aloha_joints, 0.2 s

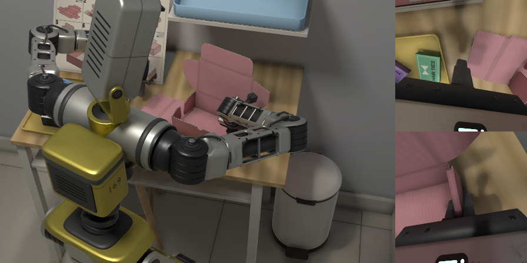R joints 78 32 -109 97 45 -60 83, 513 -121 19, 48 1 -88, 1 -100 0, 9. L joints 77 48 -95 89 81 -75 44, 474 258 47, 0 0 -100, 2 -100 0, 0. Torso joints 376. Base. Camera -767 -771 1457, 59 38 -71, 53 -85 -1
[1.350, 0.840, -1.663, 1.559, 1.418, -1.316, 0.769, 0.00, 1.366, 0.550, -1.901, 1.687, 0.790, -1.043, 1.452, 0.09, 0.376, 0.000, 0.000, 0.000]

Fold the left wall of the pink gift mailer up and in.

[1.320, 0.814, -1.663, 1.505, 1.416, -1.289, 0.743, 0.00, 1.331, 0.541, -1.916, 1.663, 0.728, -1.015, 1.485, 0.00, 0.374, 0.000, 0.000, 0.000]
